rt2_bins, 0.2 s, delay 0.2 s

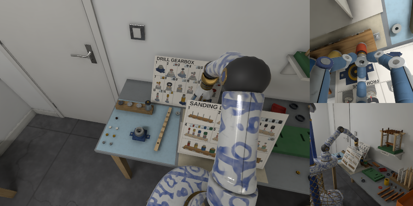R 577 26 114, 1 0 -100, 76 66 0, 20, tips 0 -18 145, 16 10 146, -15 9 146. Base. Camera 15 166 780, 61 13 -78, 20 -98 0

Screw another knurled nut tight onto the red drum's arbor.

0 128 128 128 129 129 37 246 128 128 128 128 128 128 128 128 128 128 128 128
